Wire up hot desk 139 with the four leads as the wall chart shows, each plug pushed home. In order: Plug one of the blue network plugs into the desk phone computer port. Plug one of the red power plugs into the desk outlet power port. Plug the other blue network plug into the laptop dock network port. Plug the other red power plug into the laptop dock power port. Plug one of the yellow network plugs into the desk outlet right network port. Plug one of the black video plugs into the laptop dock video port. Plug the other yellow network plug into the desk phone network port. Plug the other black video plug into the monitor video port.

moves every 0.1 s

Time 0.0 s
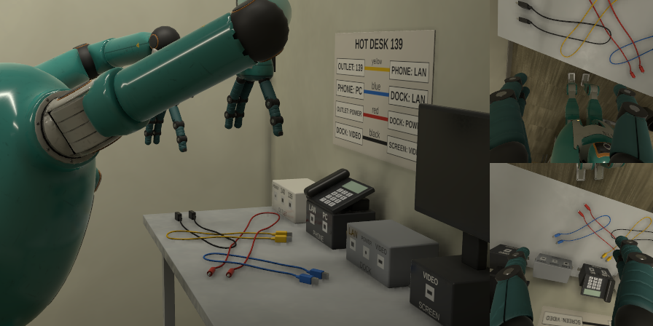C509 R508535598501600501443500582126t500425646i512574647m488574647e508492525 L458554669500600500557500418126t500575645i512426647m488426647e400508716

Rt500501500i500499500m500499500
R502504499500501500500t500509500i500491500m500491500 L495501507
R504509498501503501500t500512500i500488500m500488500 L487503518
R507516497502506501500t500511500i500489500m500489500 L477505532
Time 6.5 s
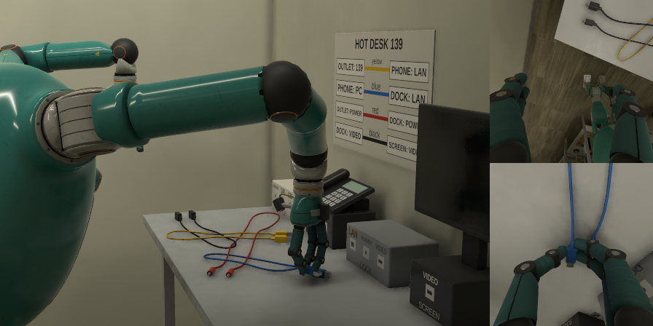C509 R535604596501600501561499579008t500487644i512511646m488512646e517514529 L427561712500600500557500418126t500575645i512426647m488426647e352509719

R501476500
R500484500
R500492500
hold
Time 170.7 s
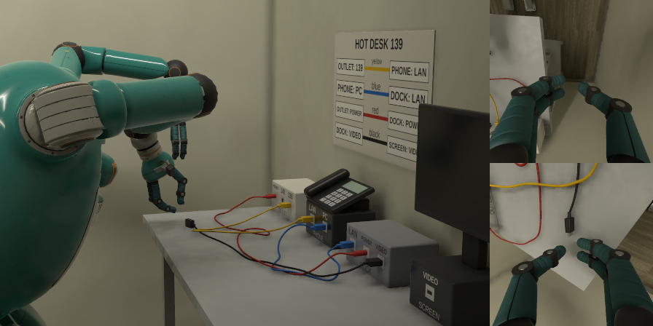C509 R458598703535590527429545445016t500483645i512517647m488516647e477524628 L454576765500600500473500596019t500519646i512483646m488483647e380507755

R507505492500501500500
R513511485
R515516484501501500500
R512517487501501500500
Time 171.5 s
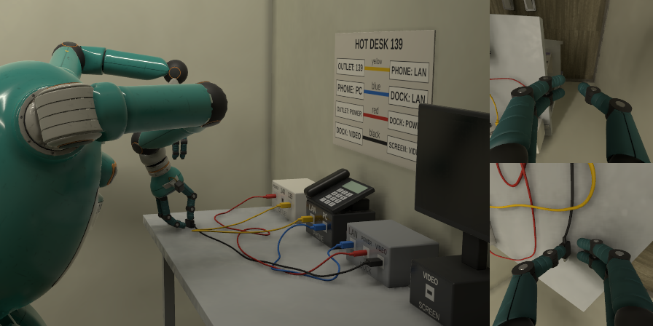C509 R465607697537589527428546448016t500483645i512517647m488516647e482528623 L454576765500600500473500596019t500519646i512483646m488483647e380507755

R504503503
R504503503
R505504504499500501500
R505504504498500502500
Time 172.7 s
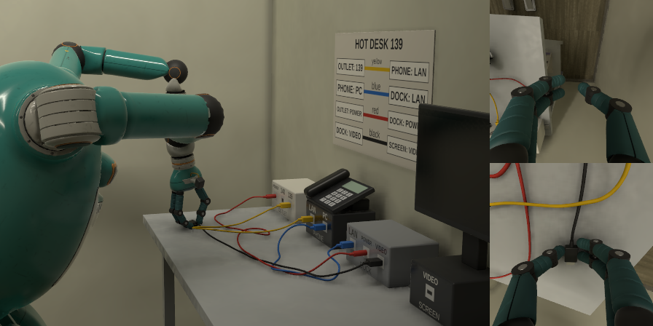C509 R470609701512599509421515441017t500482646i512516646m488517646e480534625 L454576765500600500473500596019t500519646i512483646m488483647e380507755

R503503502492500511500
R502504502493500509500
R501503501496500505500
Ri500501501m500499501
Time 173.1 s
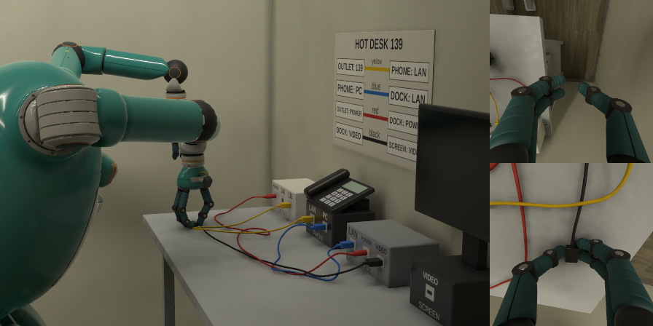C509 R471610701501600501419502441017t500483645i512516646m488517646e477538628 L454576765500600500473500596019t500519646i512483646m488483647e380507755

hold
Rt500501500i500497501m500500501
Ri500495500m500501500
Rt500501500i500495500
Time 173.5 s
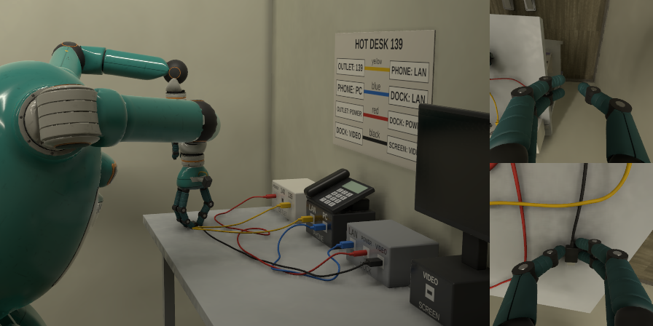C509 R471610701501600501419502441016t500483646i512513647m488517647e477538628 L454576765500600500473500596019t500519646i512483646m488483647e380507755

Rt500501500i500494500
Ri500495500
Rt500506498i500497499m500496499
Rt500515494i500491496m500489497
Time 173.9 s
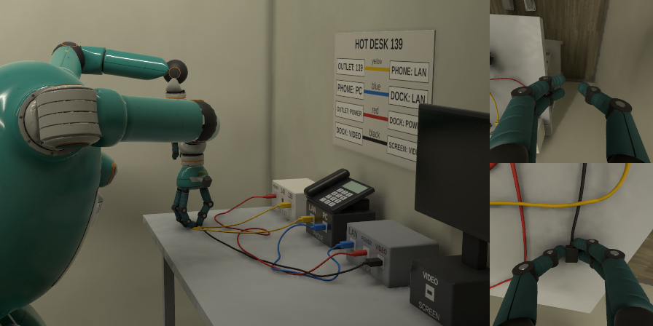C509 R470610701501600501419502441014t500483646i512511647m488517646e477537628 L454576765500600500473500596019t500519646i512483646m488483647e380507755

Rt500523489i500484492m500483493
Rt500523489i500483492m500482493
R500497500
R500491500t500522489
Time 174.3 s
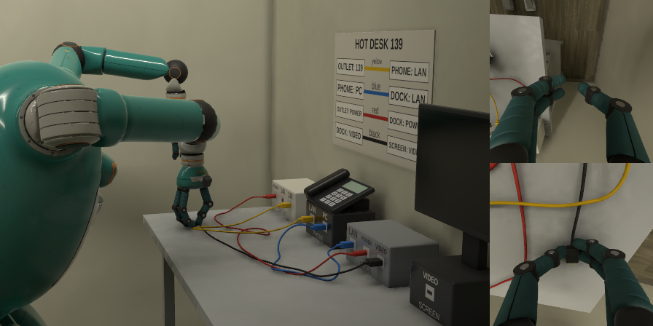C509 R470609701501600501420502441011t500485645i512510646m488517646e477537628 L454576765500600500473500596019t500519646i512483646m488483647e380507755

R500482500e502486500
R500476500
R501475501
R500480500
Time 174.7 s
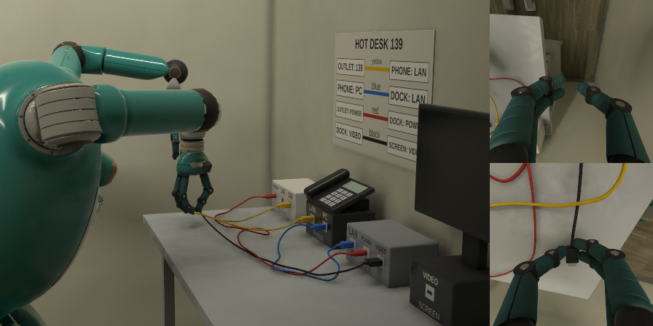C509 R471599702502600501420502441011t500486645i512510646m488517646e478531627 L454576765500600500473500596019t500519646i512483646m488483647e380507755

R500488500
R500496500
hold
hold
R492500494500503500500
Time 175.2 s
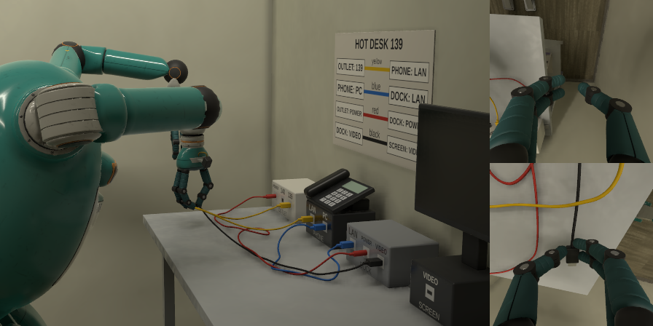C509 R471597702501600501420502441011t500486645i512510646m488517646e478530627 L454576765500600500473500596019t500519646i512483646m488483647e380507755

R483499488500508500500
R475498479500515500500
R471498471499521501500e515491486
R475497463499526501500
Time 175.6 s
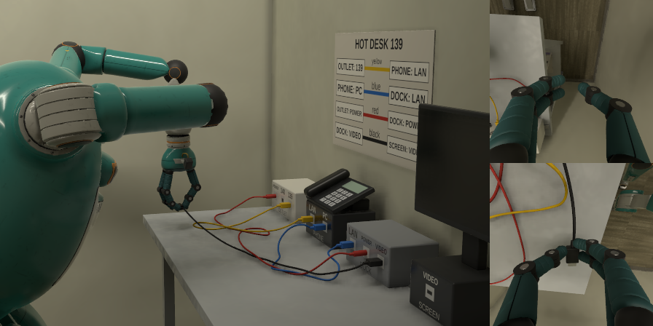C509 R460597693501600501409502459011t500486645i512510646m488517646e483528622 L454576765500600500473500596019t500519646i512483646m488483647e380507755

R484495459499529501500
R494494456499530501500
R502495455499530501500
R511496455499528501500e523491464
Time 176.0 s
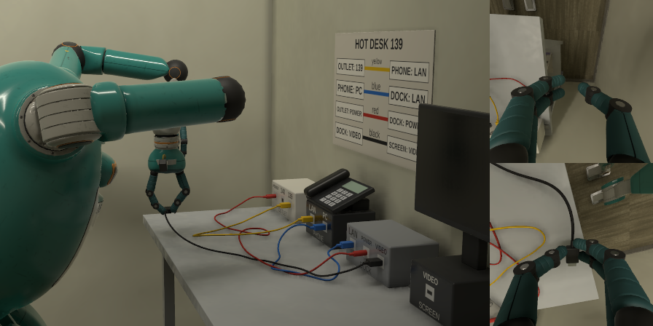C509 R456594675501600501400501501011t500486645i512510646m488517646e493524610 L454576765500600500473500596019t500519646i512483646m488483647e380507755

R516497457499525501500
R516498464499519501500
R513499473499513501500
R508500486499507500500
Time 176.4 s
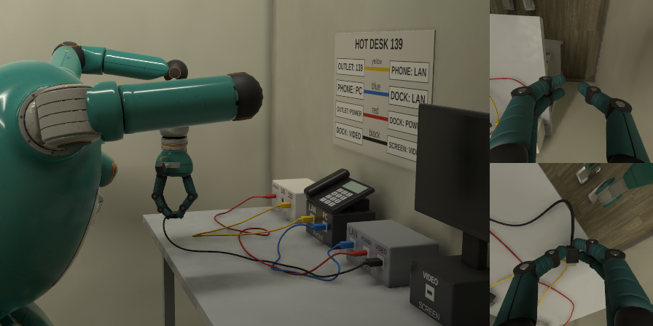C509 R463593659500600501405499530011t500486645i512510646m488517646e500522595 L454576765500600500473500596019t500519646i512483646m488483647e380507755

R503500496499502500500
hold
hold
B501499500
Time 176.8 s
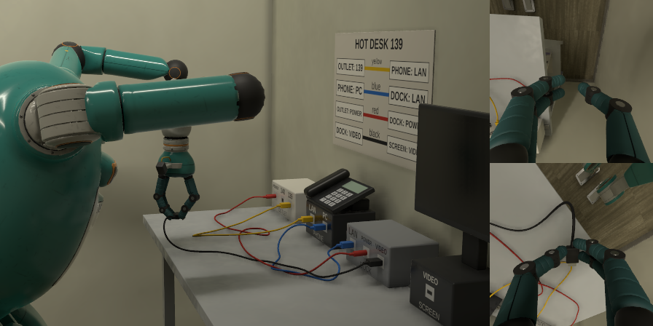C509 R463594658500600500405500532011t500486645i512510646m488517646e501522594 L454576765500600500473500596019t500519646i512483646m488483647e380507755

B505494500
B511487500
B518479500
B522475500
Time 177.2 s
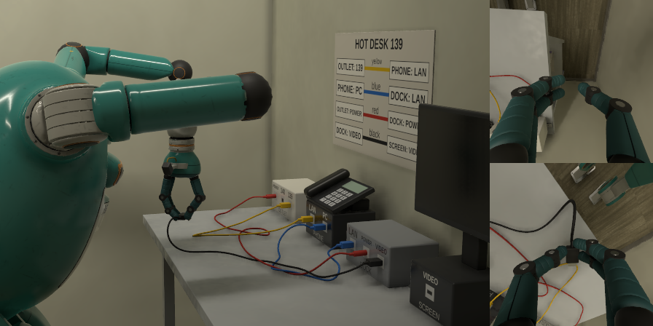C509 R469593654500600500405500532011t500486645i512510646m488517646e506522591 L459576762500600500473500596019t500519646i512483646m488483647e385507751

B521476500
R500500500 B516481500
B509490500
hold
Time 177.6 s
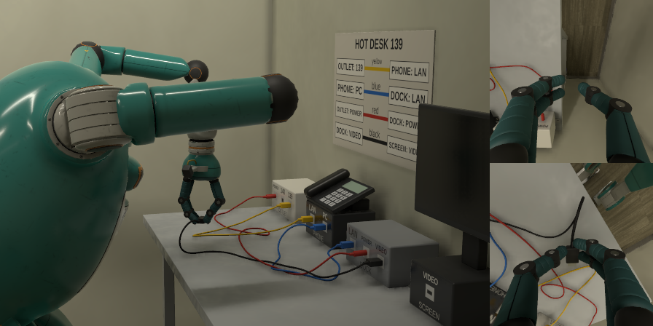C509 R479594648499600500405499532011t500486645i512510646m488517646e516522585 L469576755500600500473500596019t500519646i512483646m488483647e395507745

hold
hold
hold
hold
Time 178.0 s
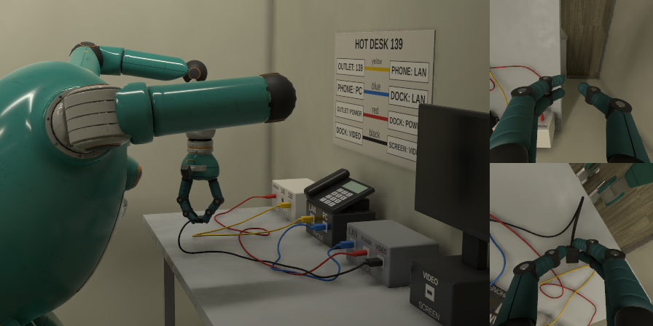C509 R478593649500600500405500532011t500486645i512510646m488517646e515522585 L469576756500600500473500596019t500519646i512483646m488483647e394507746

hold
hold
R507499489500502500500
R516498475500504500500
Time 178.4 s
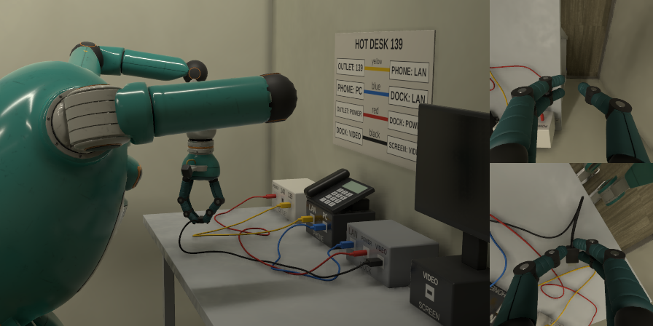C509 R479593647500600500406500533011t500486645i512510646m488517646e516522583 L469576756500600500473500596019t500519646i512483646m488483647e394507746

R525496461500507501500
R531496452501509501500
R533496447501512501500e507493433
R533496446500513501500e501493432
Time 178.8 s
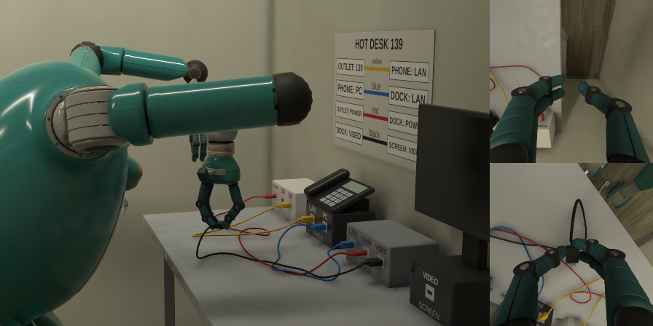C509 R492592627499600502411498546011t500486645i512510646m488517646e521520558 L469576756500600500473500596019t500519646i512483646m488483647e394507746

R534497447500514501500e494494434
R534499447500516501500e488494435
R534500447501516500500
R534503447501516501500
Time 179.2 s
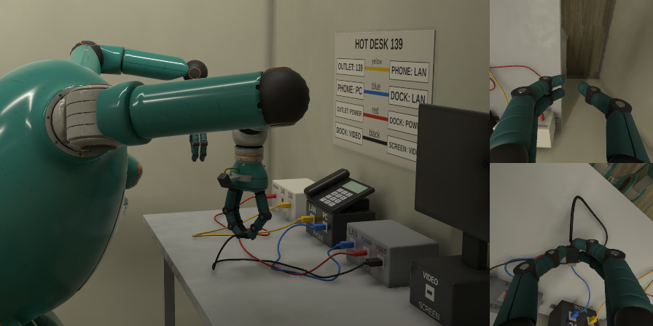C509 R506591603498600503424496565011t500486645i512510646m488517646e515517529 L469576756500600500473500596019t500519646i512483646m488483647e395507746

R535503448501516501500
R536503448500517500500
R536504449500516500500
R538504450501515500500
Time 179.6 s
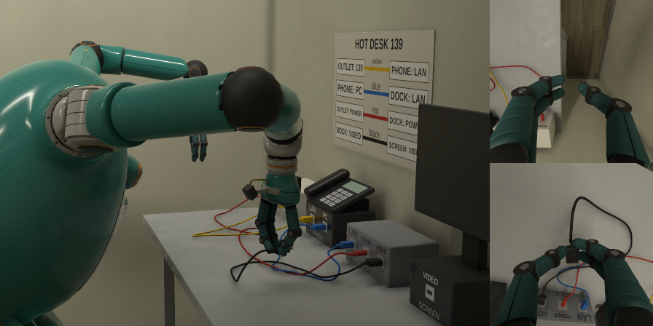C509 R522592580498600505442494581011t500486645i512510646m488517646e503516507 L469576756500600500473500596019t500519646i512483646m488483647e394507746

R540504451501514500500
R541503453501513500500
R542503454500511500500e488496489
R544502456500509500500
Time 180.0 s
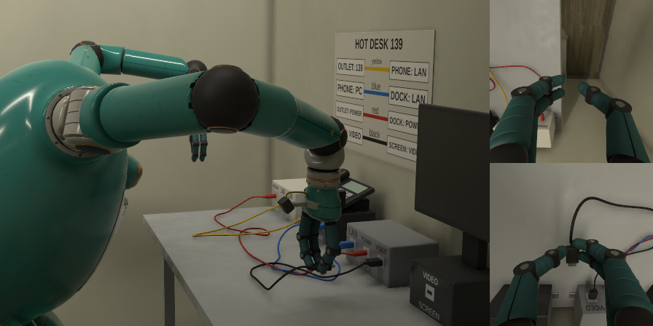C509 R539594559498600507459493591011t500486645i512510646m488517646e495515498 L469576756500600500473500596019t500519646i512483646m488483647e395507746

R548502459500506499500
R550504463500503499500
R554510476
R554514489
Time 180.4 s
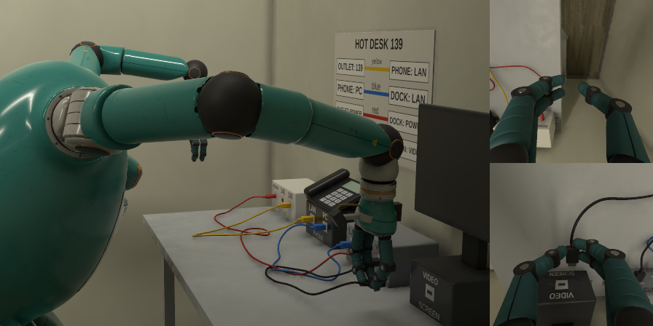C509 R558595544499600508464492593011t500486645i512510646m488517646e499519502 L469576756500600500473500596019t500519646i512483646m488483647e394507746

R540513500
R523510505e516508520
R510505505
hold
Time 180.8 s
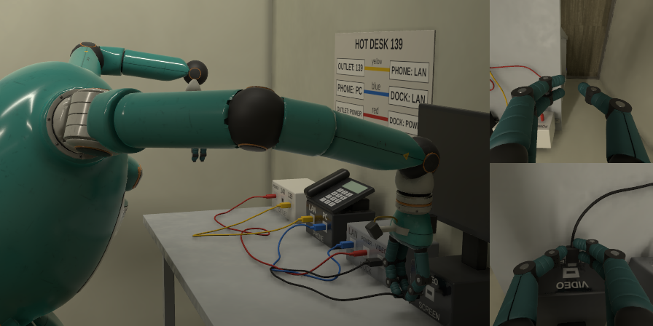C509 R573600544499600508464492593011t500486645i512510646m488517646e507524511 L469576756500600500473500596019t500519646i512483646m488483647e394507746

R500500501
hold
hold
hold
hold
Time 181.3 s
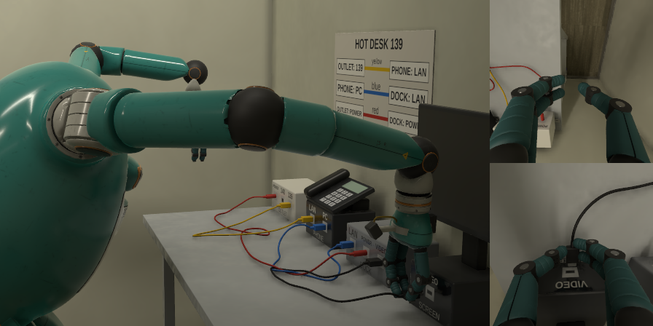C509 R573600544500600508464493593011t500486645i512510646m488517646e507524510 L469576756500600500473500596019t500519646i512483646m488483647e394507746

R503499499501500501500t500524487i500481491m500479491
R506499499502500502500t500525487
R506499500
R505500501i500480490
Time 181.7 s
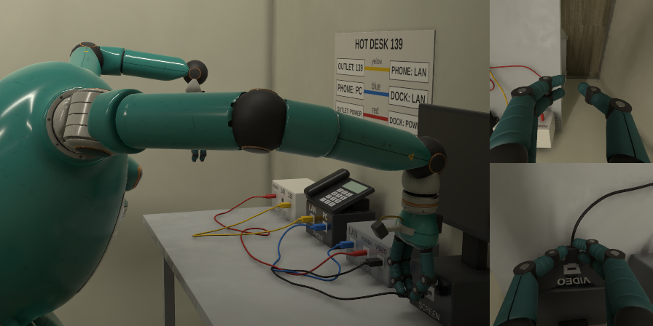C509 R575600544498600509464490593011t500486644i512510646m488517646e508525512 L469576756500600500473500596019t500519646i512483646m488483647e394507746

R505500501
R504500502
R504500501
R505500501
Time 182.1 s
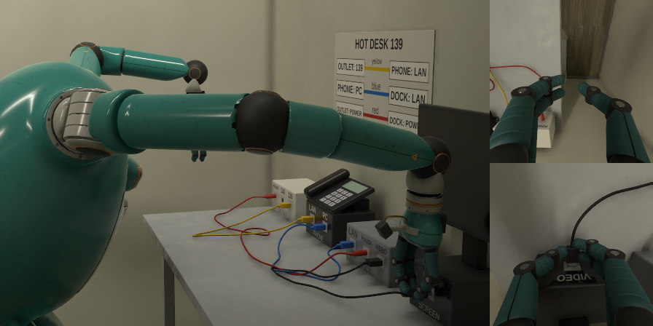C509 R577600544498600509464490593011t500486644i512510646m488517646e509526514 L469576756500600500473500596019t500519646i512483646m488483647e394507746

R507499502
R508499503
R511499504
R514499505
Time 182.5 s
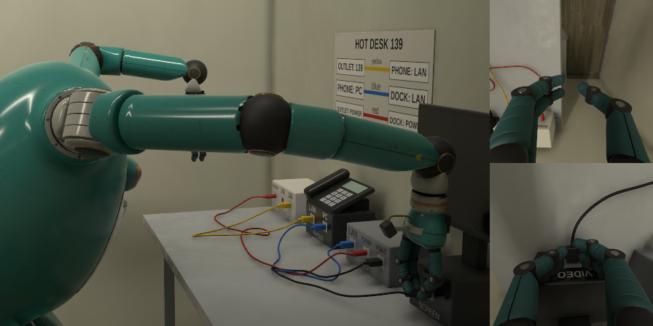C509 R579600545497600509464490593011t500486644i512511646m488517646e511527517 L468576756500600500473500596019t500519646i512483646m488483647e394507746

hold
hold
R505499502
R501499501
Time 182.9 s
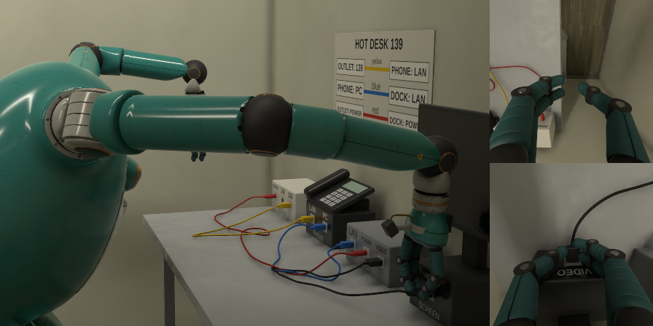C509 R579600545497600509464491593011t500486644i512511646m488517646e511527518 L468576756500600500473500596019t500519646i512483646m488483647e394507746

R501500501
R501500501
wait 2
Rt500522489i500483492m500481492
R501499501t500510495i500494496m500490496
R500499502t500496500i500506500m500501499
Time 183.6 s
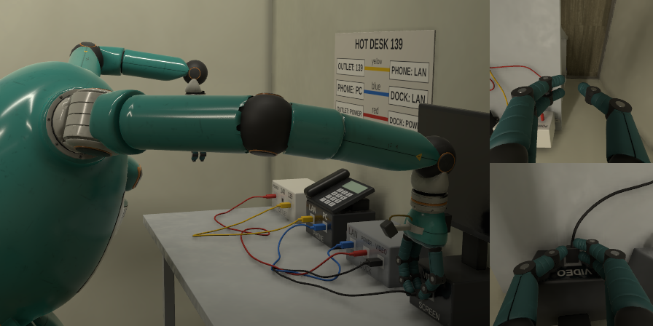C509 R579600545497600509465491593011t500486645i512511646m488517646e511527516 L469576756500600500473500596019t500519646i512483646m488483647e394507746

Rt500491501i500511501m500504500
R499499501t500491501i500512501m500505500
R498497500t500493501i500511501
R496492498t500498500i500504500m500502500
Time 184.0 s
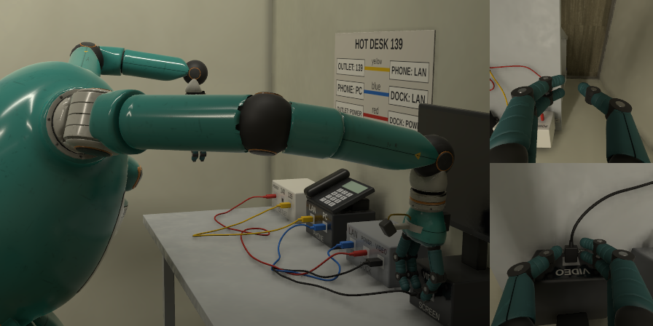C509 R578600545498600509464491593026t500477645i512521646m488521646e510526516 L469576756500600500473500596019t500519646i512483646m488483647e394507746

R492484497t500496500i500504500m500504500
R480472494t500488500i500511500m500512500
R469462490499500500500t500485500i500514500m500515500e477474470
R461461488498500500500e471472469
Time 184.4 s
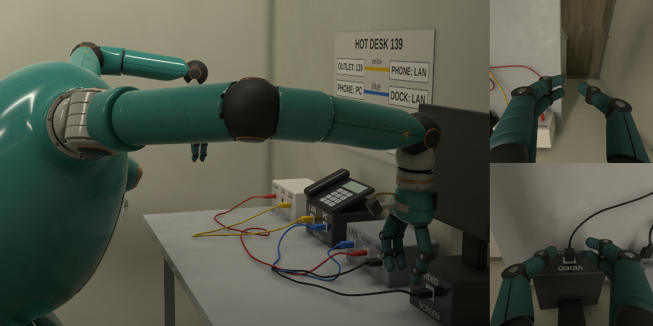C509 R570588543499600509464491593048t500467646i512532647m488531647e504519507 L469576756500600500473500596019t500519646i512483646m488483647e394507746

R457465487497500500500
R455469486496500500500
R453470485496500500500
R452471485496500500500
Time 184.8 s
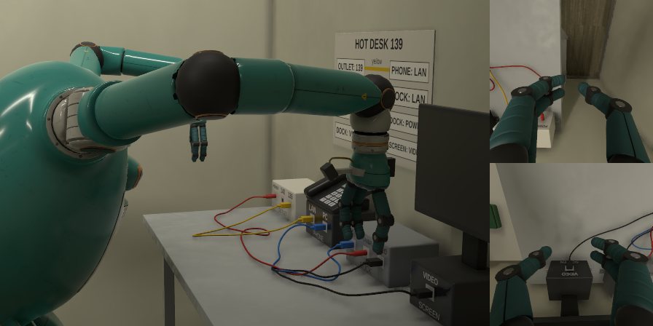C509 R551574537500600503464497593059t500461645i512538646m488537646e488510494 L469576756500600500473500596019t500519646i512483646m488483647e394507746

R454473486497500500500
R464478489498500501500
R476484492
R488492496
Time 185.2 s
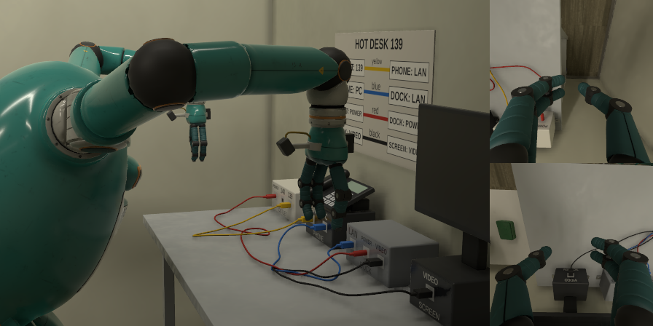C509 R535564532501600500464500593060t500461645i512538646m488537646e475507487 L469576756500600500473500596019t500519646i512483646m488483647e394507746

hold
hold
R500500500
hold
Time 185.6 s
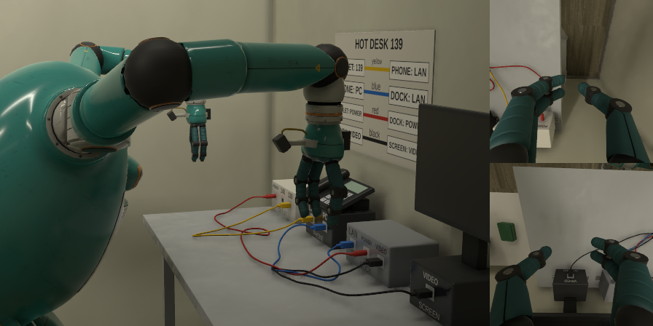C509 R534563532500600500464500593060t500461645i512538646m488537646e475507486 L469576756500600500473500596019t500519646i512483646m488483647e394507746

hold
hold
hold
hold
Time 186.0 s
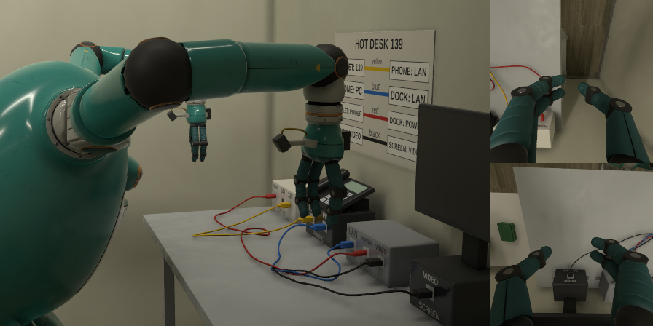C509 R534563532500600500464500593060t500461645i512538646m488537646e475507486 L469576756500600500473500596019t500519646i512483646m488483647e394507746

hold
hold
hold
hold
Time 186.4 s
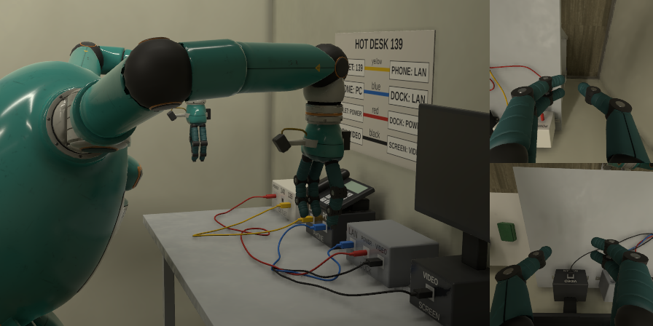C509 R534563532500600500464500593060t500461645i512538646m488537646e475507486 L469576756500600500473500596019t500519646i512483646m488483647e394507746

done
